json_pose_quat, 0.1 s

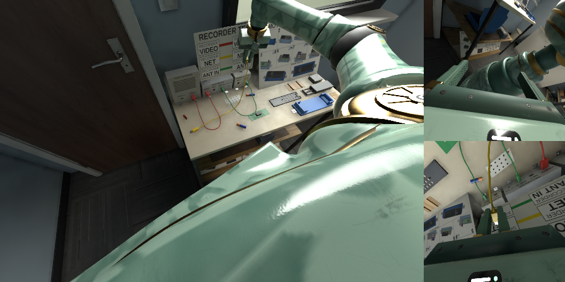R 531 -520 1005, 20 -12 -97, 51 86 0, 14. L 136 265 772, 26 -88 -40, -81 -42 41, 110. Base. Camera 108 -37 1388, 39 -27 -88, -57 -82 0
{"right": {"position": [0.531, -0.520, 1.005], "rotation": [0.113, 0.262, 0.958, -0.031], "gripper": 0.014}, "left": {"position": [0.136, 0.265, 0.772], "rotation": [0.420, 0.767, -0.334, 0.353], "gripper": 0.110}, "base": [0.000, 0.000, 0.000]}

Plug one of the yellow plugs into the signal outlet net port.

{"right": {"position": [0.531, -0.528, 0.957], "rotation": [0.106, 0.224, 0.969, -0.024], "gripper": 0.000}}
